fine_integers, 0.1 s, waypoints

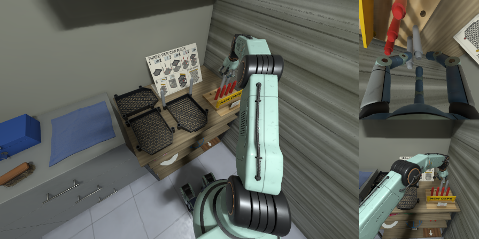R 610 -416 178, 28 -21 -94, 96 15 25, 35, tips 0 -25 147, 22 13 147, -22 13 147. Base. Camera 41 182 691, 53 -22 -82, -39 -92 0
61024,-41588,17768,18412,20879,337,3482,0,-2545,14694,2178,1265,14695,-2199,1307,14684,0,0,0

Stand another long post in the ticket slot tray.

61256,-41802,15047,18400,20868,339,2908,0,-2196,14544,1778,1065,14545,-1849,1058,14534,1,-1,0
